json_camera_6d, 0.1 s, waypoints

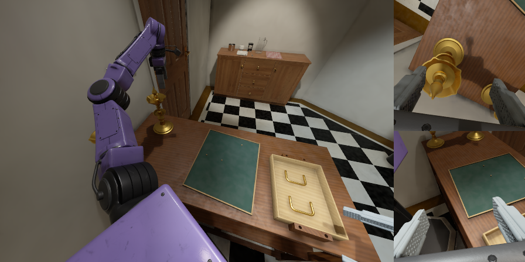R 334 228 285, -65 0 76, 58 -64 50, 94. L -176 -261 689, -1 69 72, 6 72 -69, 94. Base. Head 48 46. Camera 694, 0 -69 -72
{"right": {"position": [0.334, 0.228, 0.285], "rotation": [-0.487, -0.765, -0.421, 0.580, -0.644, 0.498], "gripper": 0.094}, "left": {"position": [-0.176, -0.261, 0.689], "rotation": [0.998, -0.040, 0.049, 0.062, 0.723, -0.688], "gripper": 0.094}, "base": [0.000, 0.000, 0.000], "head": [0.833, 0.807]}

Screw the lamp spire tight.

{"right": {"position": [0.334, 0.228, 0.285], "rotation": [-0.487, -0.765, -0.421, 0.581, -0.644, 0.498], "gripper": 0.094}, "left": {"position": [-0.173, -0.260, 0.689], "rotation": [0.998, -0.043, 0.046, 0.063, 0.720, -0.691], "gripper": 0.094}, "base": [0.000, 0.000, 0.000], "head": [0.820, 0.805]}
